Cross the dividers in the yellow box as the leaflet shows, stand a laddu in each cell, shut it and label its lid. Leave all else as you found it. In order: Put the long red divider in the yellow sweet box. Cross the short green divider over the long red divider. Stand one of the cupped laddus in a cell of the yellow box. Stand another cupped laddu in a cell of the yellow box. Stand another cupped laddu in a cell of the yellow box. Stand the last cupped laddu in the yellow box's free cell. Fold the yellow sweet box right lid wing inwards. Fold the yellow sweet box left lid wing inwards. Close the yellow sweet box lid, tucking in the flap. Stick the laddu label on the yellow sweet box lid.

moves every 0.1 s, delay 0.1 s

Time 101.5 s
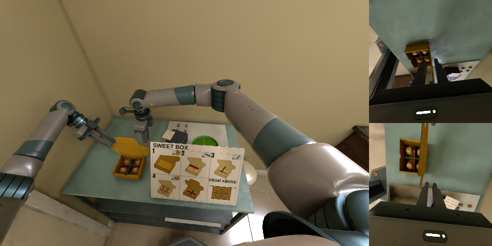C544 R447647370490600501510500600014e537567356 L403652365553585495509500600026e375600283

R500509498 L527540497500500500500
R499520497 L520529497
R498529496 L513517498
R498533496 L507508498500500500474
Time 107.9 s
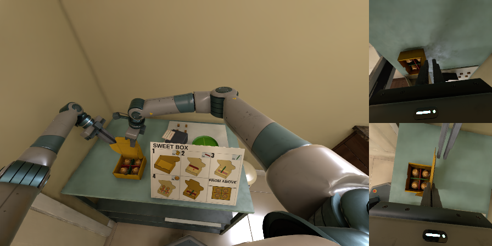C544 R430649362466594503509500600001e537573355 L401660372550587496509500600014e383598291

L498504474
L498501476500500499519
L504500483
L510499489499500498500
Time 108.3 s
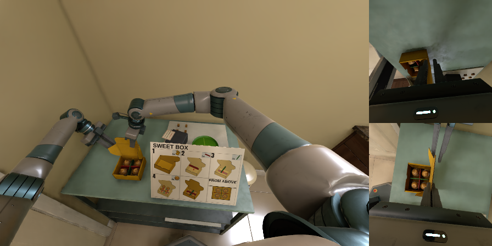C544 R430649361466594502508501600002e537573355 L402664366550587496509499600032e378603283

L518496492
L524493493499500498500
L529492493
L532491494500501498482
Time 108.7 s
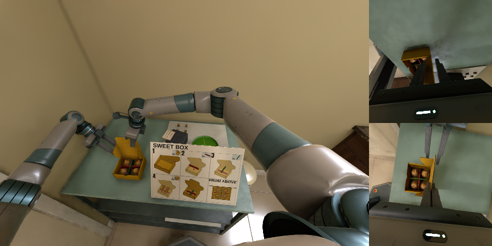C544 R430649362466594502509501600001e537573355 L406663363551586495509500600032e377606280

L534492497
L533493499
L526495499500500499500
hold
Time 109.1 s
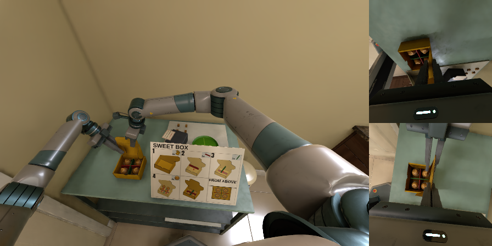C544 R430649362466594503509500600001e537573355 L415661362552585495510500600015e378608280

hold
hold
hold
R501499499
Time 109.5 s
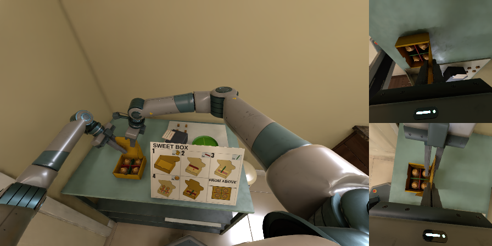C544 R430649362466594503509500600001e537573355 L418661362553585495509500600014e379609280

hold
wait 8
L499498499500500500515
L492497499
L482494498
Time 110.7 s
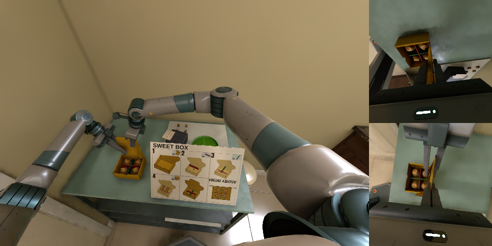C544 R430649362466594503509500600001e537573355 L418661362553585495509500600030e379609280

L470486500
L463476502
L467463507
L475455510
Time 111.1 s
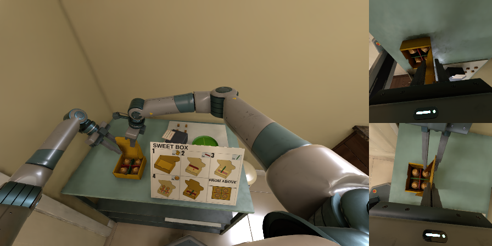C544 R430649362466594503509500600001e537573355 L411658362553585495509500600030e377606280

L487462508
L494476505
hold
hold
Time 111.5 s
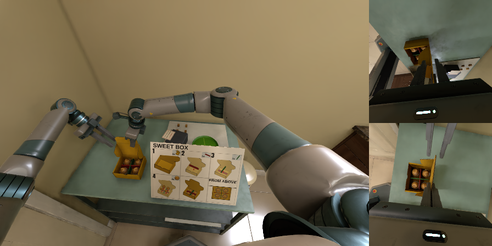C544 R430649362466594503509500600001e537573355 L404646365553585495509500600029e375599283

L501498499
hold
L502500497500500500537
L501508487
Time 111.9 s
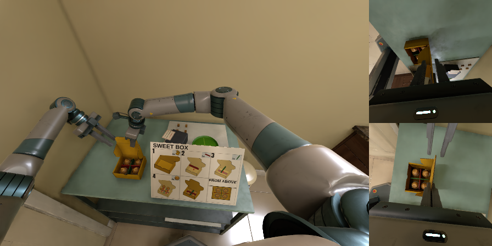C544 R430649362466594503509500600001e537573355 L404646365553585495509500600029e375599284

R501499499500500500531 L502517477
L508529476
R500496499 L516536483
R495480500 L522537491
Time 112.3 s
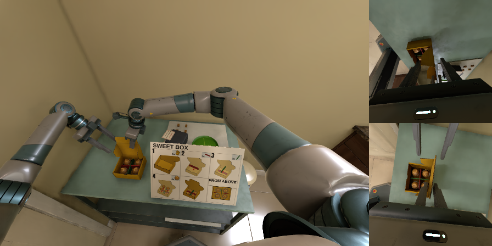C544 R430649362466594503509500600032e537573355 L404650360553585495509500600066e373603279

R488462501 L522533496
R480447503 L516522498
R473444506 L509512498500500501476
R468458519
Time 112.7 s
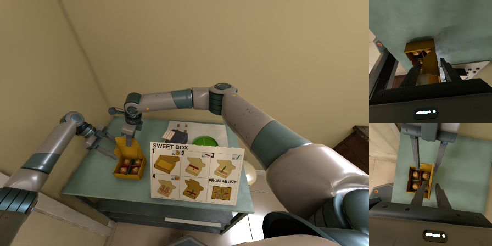C544 R426640363466594503509500600032e534568355 L410661358553585495509500600066e375609276

R467477531
R473501530
R481515519
R489519498 L501500499500500500492
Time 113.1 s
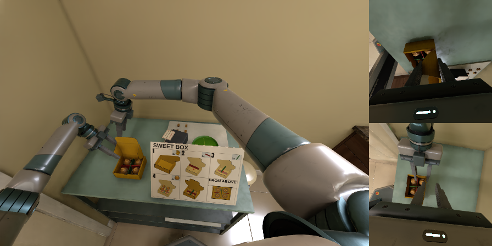C544 R417631371467594502509501600032e523563353 L411662359553585495509500600048e376610277

R495516481
R497515473
R499517473
R505523476
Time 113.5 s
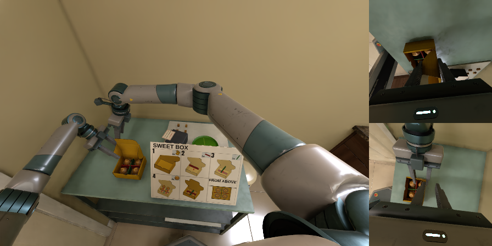C544 R413636368466594503509500600032e520566352 L411662359553585496509499600048e376610276

R512526480
R519525486
R521521491
R517517494500500500500
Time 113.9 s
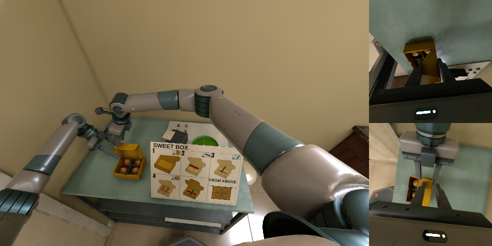C544 R415643362466594503509500600032e523570352 L411662359553585496509499600048e376610276

R511514495 L501500499499500500514
hold
hold
R501501499 L502498499
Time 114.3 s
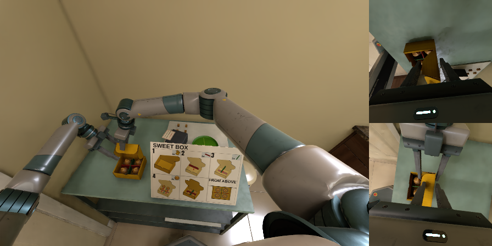C544 R419648360466594503509500600032e526573352 L411662359553585495509500600062e376610276

L501496499
L495487500
L487476500
L481467501
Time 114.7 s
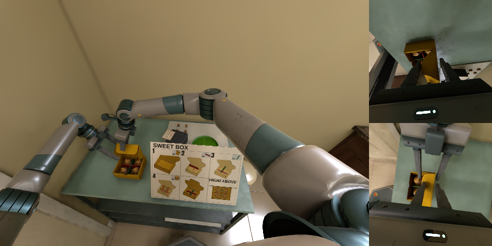C544 R419648360466594503509500600032e526573352 L411662358553585495509500600062e376610276

L480464501
L485473501
hold
hold
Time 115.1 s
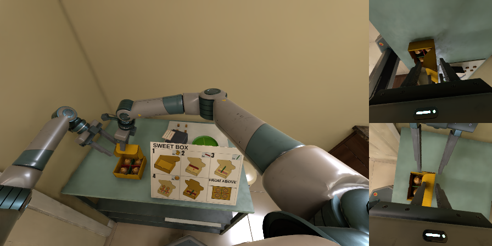C544 R419648360466594503509500600032e526573352 L405652359553585495509500600062e373605277

L500497499
hold
hold
R502500498 L499514512501500501468
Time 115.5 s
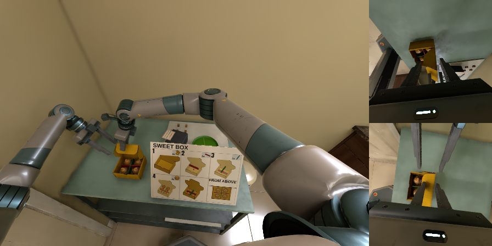C544 R419648360466594503509500600032e526573352 L404651359553585495509500600062e372604278

R503501496 L498530525501501501460
R503503494501501500500 L502546533500501500460
R502503492502501500500 L509555533500501500478
R501503490503501500500 L521558522500500501500
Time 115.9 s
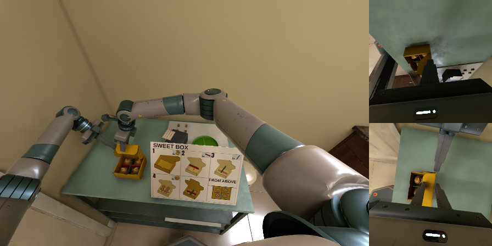C544 R420649359466594504510500600032e527574352 L404660366554584495510500600000e377603284

R500503487503500500500e495499499 L530555509
R500503486505500500500 L537544496
R499504485505500500500 L539532489
R499505486506500500500 L532517489
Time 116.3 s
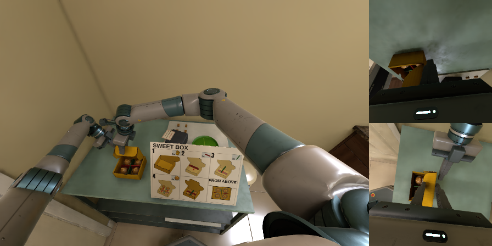C544 R419650355466594507510496599033e526573352 L412676369553585494510501599000e388605290

R499507486506500499500 L523508491e501512492
R500508485507500499500 L512502494
R500510484508500499500
R500511484509500499500
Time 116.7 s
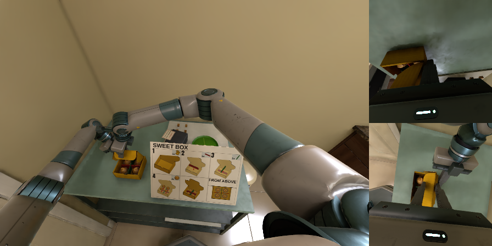C544 R419652351467593514510489599033e524573352 L419679367552585495510500600000e388611286

R500512485510500499500
R500512486511500499500 L502499499
R500512487512500499500
R500512487512500499500
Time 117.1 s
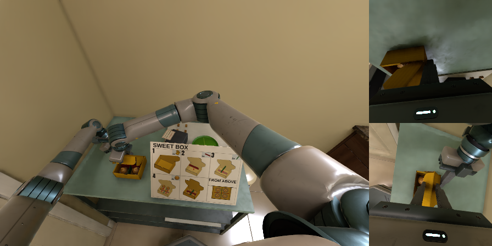C544 R418656347468592524510478597033e521575350 L419679367553585495510500600000e388611286

R499513487513500499500
R500514488514500499500
R500515489514500499500
R500514491513500499500
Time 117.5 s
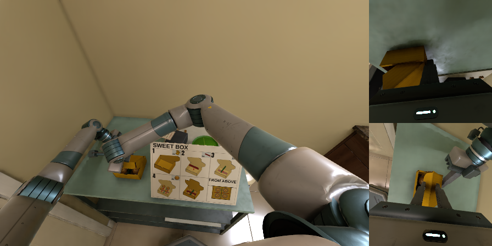C544 R418660343469588537510464593033e516577348 L419679367553585495510500600000e388611286

R500512492511500499500
R501510494508500499500
R501508495505500500500
R501507496503500500500
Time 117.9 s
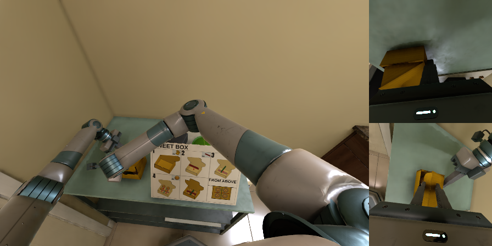C544 R418664341471583547509454588033e511581345 L419679367553585495510500600000e388611286

R501507497
R501507497500500500500
R501506498498500500500
R501504497494500500500
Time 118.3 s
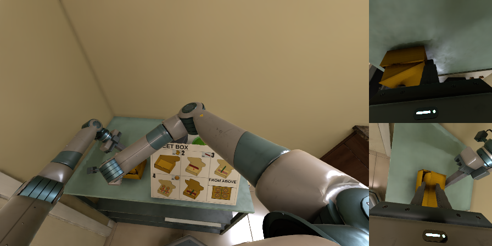C544 R418667340471583548509452587033e509583343 L419679367553585495510500600000e388611286

R501502496490500501508
R501501495488500501500
R501500494489500501505e510498505
R500501493492500501500e505498503
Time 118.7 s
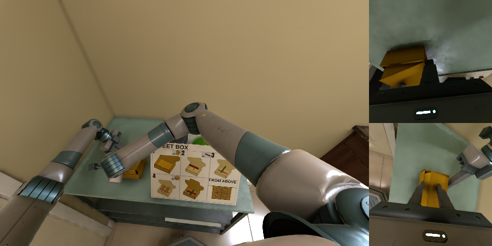C544 R418668339470587540509461592046e511583344 L419679367553585495510500600000e388611286

R500502492
R500505492
R500508492 L501497499
R501512492 L501493502
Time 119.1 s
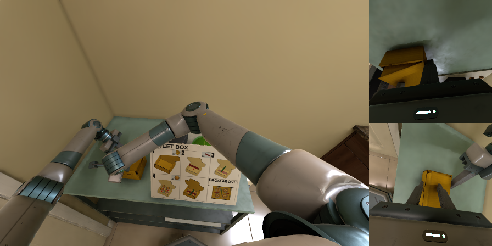C544 R417669337470588536510466593046e512583345 L419679367553585495510500600000e388611286

R501513494 L501486505
R501514495 L498475506
R501513497 L495465505
R501510498 L491455503
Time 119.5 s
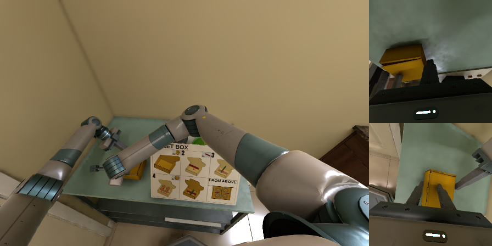C544 R417673336470588535510466593046e512586343 L419675369553585495510500600000e388610287

R501507499 L489451501
R501504500 L490456500
R501501500 L492465500
R501496500 L496478500
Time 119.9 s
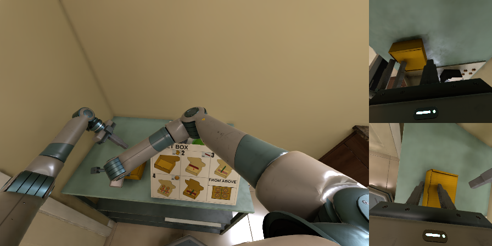C544 R417675336470588536510466593047e511588343 L415661370552585495510500600000e384605287

R501489500
R501477500
R501467499
R502464499
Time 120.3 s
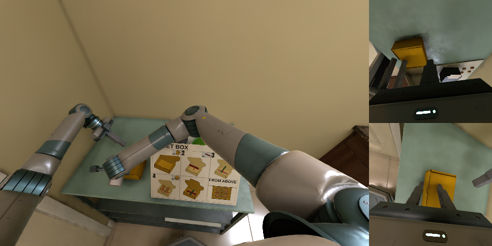C544 R417672336470588535510466594046e512586343 L414658369553585495510500600000e383603287

R501468499
R501479499
R501488500
hold
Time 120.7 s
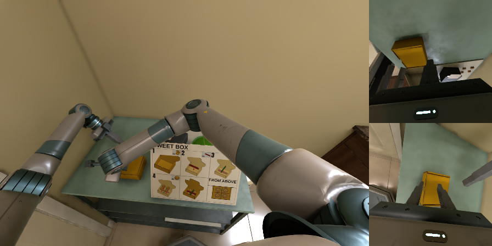C544 R417663336469588535510466594046e512581345 L414658370553585495510500600000e382603288

hold
hold
hold
R507497494498500500460 L506499501503501499522
R513495488495500499460 L511499503506502499500
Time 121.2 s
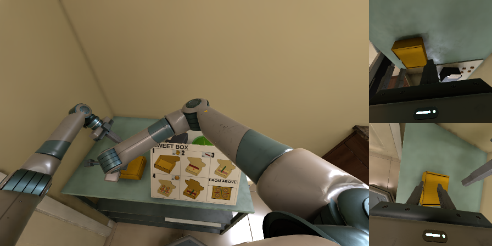C544 R417662336470588535510466594046e512580346 L414658370553585495510500600000e383603288

R524491478491500498465e514492508 L520500507512503498500
R533488470488501496500e520492510 L527501510516504497500
R542485461484501495500e525491512 L533502512520505496500
R547483457482501494500 L536501514522506495500
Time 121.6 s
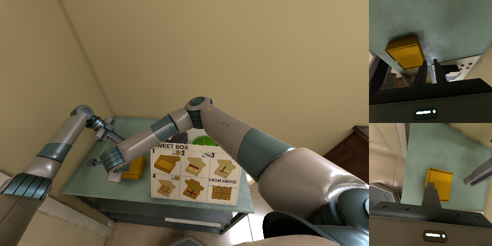C544 R423660330471591529509473596000e516579347 L419658371554584501513490599022e383606285

R547483457481501494500 L538501515523506495500
R544483460482501495500 L539500516524506494500
R536487466485501496500 L540500516524506494500
R528490474489501497500 L539499515524506494500
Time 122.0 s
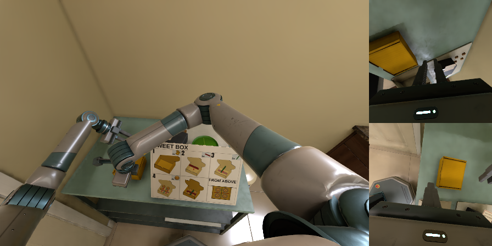C544 R436655318476596512510490599000e525577351 L430659376559579517518467593022e384614280

R517494483 L539499515524506495500
R509496491497500498500 L538500514524506495500
L539499514525506495500
L538499514524506495500
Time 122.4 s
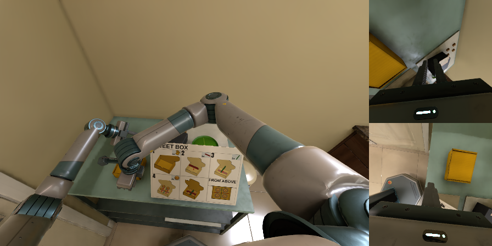C544 R443653311479598503510499599000e529577352 L441659381565569532521444580022e388622276

L537499513523506495500
L535499513522505495500
L528499510518504496500
L521499507513503497500
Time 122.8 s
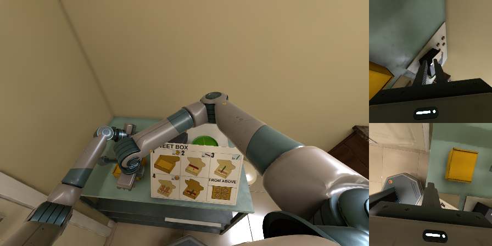C544 R443653311480598502510500600000e529577352 L453659386571556543522425562022e394629273

L513499504508502498500
hold
L504498500
hold
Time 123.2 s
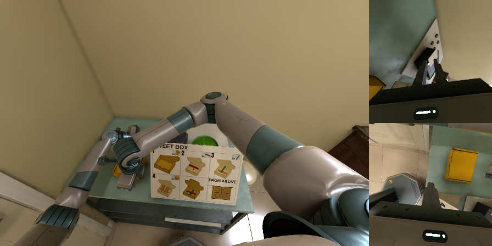C544 R443653311480598502510500600000e529577352 L458659388574549547522417552022e398632272

hold
hold
L505503501
L509508503
L514513506
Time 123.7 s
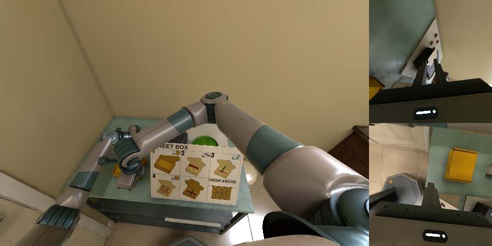C544 R443653311480598502510500600000e529577352 L459660388574548547522417552022e399632272

L516515508
L517514509
L517512508
L515509508
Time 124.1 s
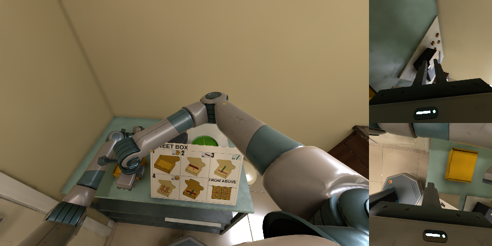C544 R443653311480598502510500600000e529577352 L463664391574548547522417552022e403633274

L513506507
L510498505
L505490502
L503488500
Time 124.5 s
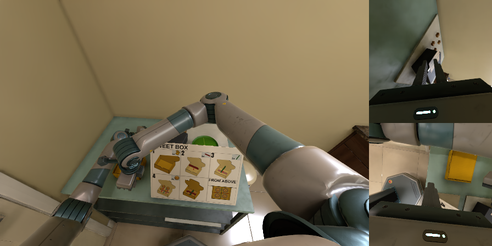C544 R443653311480598502510500600000e529577352 L467666393574548547522417552022e407632276

hold
hold
L501498498500500500478
hold
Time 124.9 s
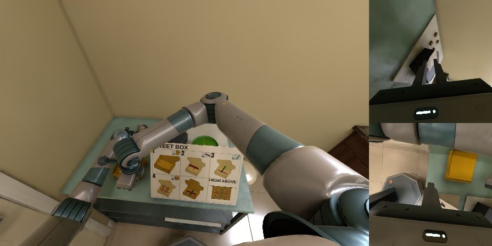C544 R443653311480598502510500600000e529577352 L467664393574548547522417552020e406632277

L500499499
hold
hold
hold
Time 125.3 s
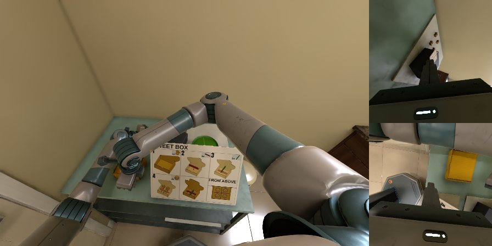C544 R443653311480598502510500600000e529577352 L467664393574548547522417552000e406632277

L498496500
L494493502
L489489504
L485486505
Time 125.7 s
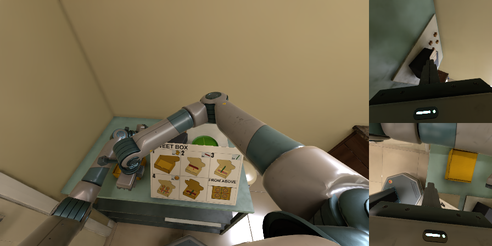C544 R443653311480598502510500600000e529577352 L467663393574548547522417552000e406632277

L486481505
L488474504
L492461501500499500500
L493451496500498500500
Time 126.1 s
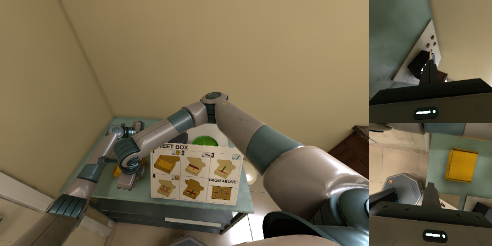C544 R443653311480598502510500600000e529577352 L462657395574549547522417552000e403629278

L484451483500495500500
R501499500 L473460468500492500500
R501497506 L463476454500490500500
R500494515 L458490447501490500500
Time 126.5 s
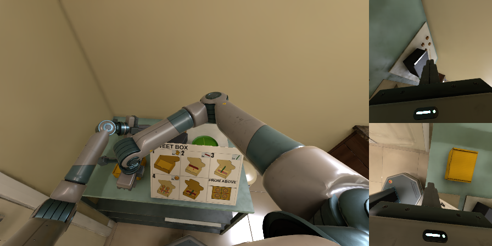C544 R443653311480598502510500600000e529577352 L456643390571549551519417553000e396628275

R500488529 L456502444501491500500
R500484542 L456510444500491499500
R501480552 L456515445500492499500
R501478559 L457518445500493499500
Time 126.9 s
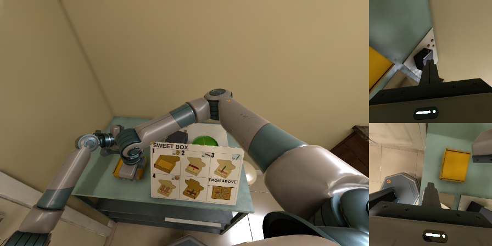C544 R443650321480598502510500600000e532575354 L443644374565549559513417554000e384633256

R499478562e518479507 L457520446500494500500
R495479563e511481505 L457521446500494500500
R484486560e495488501 L458521448500494500500
R473495555e481496497 L461520452500495500500
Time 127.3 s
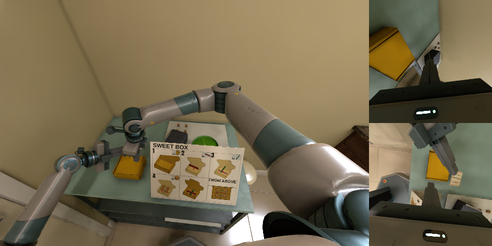C544 R442643340480598502510500600000e538568356 L428650357560548564509417555000e375635234

R463505543e468502493 L468516461500496500500
R458512531 L476511471500497500500
R462514519 L487507482
R471512511
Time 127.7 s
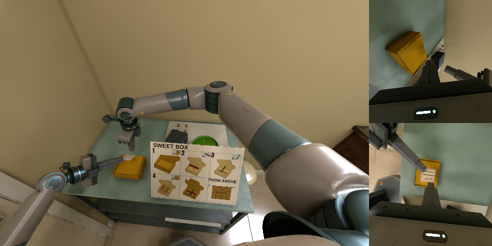C544 R431645354480598502510500600000e531568355 L418655345557548566506417555000e371633218

R482507505
hold
hold
R500500499 L501499499
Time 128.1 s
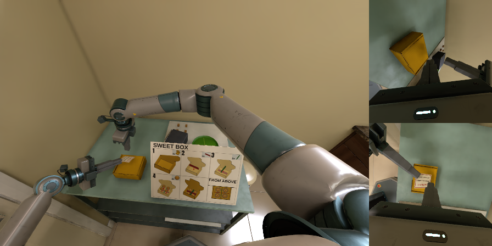C544 R425648356480598502510500600000e523569352 L418656344557548567506417555000e370633215

hold
hold
hold
L501506499500499500500
L502513499
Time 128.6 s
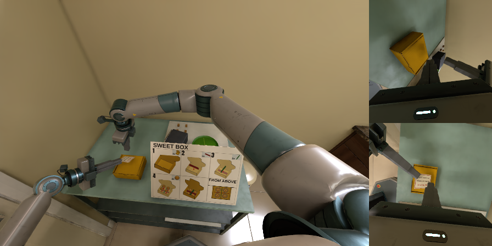C544 R425648356480598502510500600000e523570352 L417656344557548566506417556000e370633215

L502520499500498500500
R501500499 L502522499
R499508499 L502521499
R497518499 L502519499
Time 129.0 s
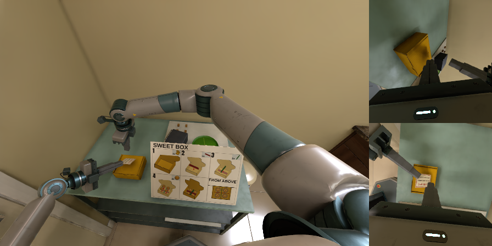C544 R425648356480598502510500599000e523570352 L417662344556548567505417556000e372634214

R493533499 L501516499
R491544500 L501514500
R491547500 L501509500
R492543500
